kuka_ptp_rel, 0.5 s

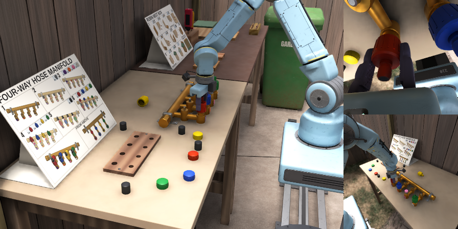R joints 26 30 37 119 -40 45 -149, 487 17 70, 0 0 -100, -24 -97 0, 37. Torso joints 494. Camera 204 1311 662, 27 -86 -44, -95 -30 0

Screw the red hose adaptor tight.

PTP_REL {A1 -9.82, A2 -3.70, A3 -11.76, A4 2.24, A5 11.23, A6 -4.30, A7 44.23}
GRIP(28.6)
